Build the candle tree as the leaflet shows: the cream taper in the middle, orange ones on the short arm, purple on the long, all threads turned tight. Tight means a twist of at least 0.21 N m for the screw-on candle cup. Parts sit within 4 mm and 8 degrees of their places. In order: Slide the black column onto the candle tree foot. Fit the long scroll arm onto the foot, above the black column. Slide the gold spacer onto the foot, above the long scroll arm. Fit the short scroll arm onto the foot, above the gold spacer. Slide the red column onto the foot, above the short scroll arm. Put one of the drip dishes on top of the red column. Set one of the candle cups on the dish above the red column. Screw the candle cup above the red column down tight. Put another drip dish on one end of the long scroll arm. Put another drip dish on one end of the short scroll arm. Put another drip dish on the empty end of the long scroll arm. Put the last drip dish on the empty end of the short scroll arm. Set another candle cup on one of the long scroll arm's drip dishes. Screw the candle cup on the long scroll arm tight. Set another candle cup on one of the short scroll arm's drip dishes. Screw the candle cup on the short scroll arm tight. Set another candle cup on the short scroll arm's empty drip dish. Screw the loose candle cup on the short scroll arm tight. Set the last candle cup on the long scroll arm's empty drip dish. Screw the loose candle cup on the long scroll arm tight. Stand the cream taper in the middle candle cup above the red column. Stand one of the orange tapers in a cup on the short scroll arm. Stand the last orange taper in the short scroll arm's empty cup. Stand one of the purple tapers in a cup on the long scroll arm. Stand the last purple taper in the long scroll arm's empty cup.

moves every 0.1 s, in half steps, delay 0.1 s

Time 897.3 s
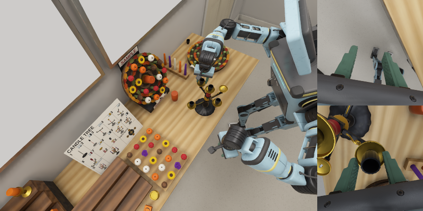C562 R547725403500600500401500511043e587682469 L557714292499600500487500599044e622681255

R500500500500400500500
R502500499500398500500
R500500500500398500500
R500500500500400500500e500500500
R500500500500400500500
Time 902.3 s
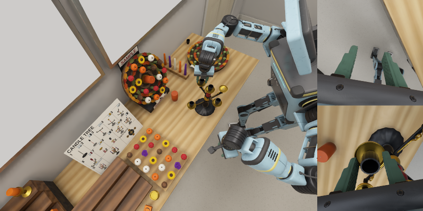C562 R547726403500600500599500485043e588676469 L557714292499600500487500599044e622680255

R500500500500424500500
R500500500500402500500
R500500500500398500500
R500500500500396500500
R500502500500398500500
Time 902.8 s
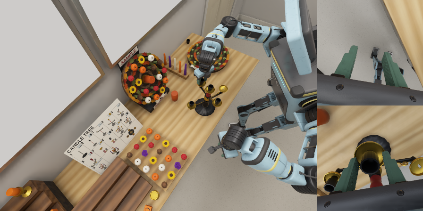C562 R547726403500600500581500559043e587677469 L557714292499600500487500599044e622680255

R500500500498398501500
R500500500498396501500
R500500500501396502500
R500500500501396502500e499498498
R500500500500398500500
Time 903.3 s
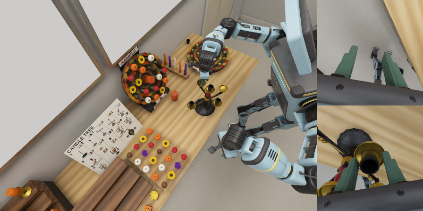C562 R547726403499600500496500600043e587680469 L557714292499600500487500599044e622680255

R500500500500398500500
R500502500500396500500
R500500500500396500500
R500500500500396500500
R500500500500396500500
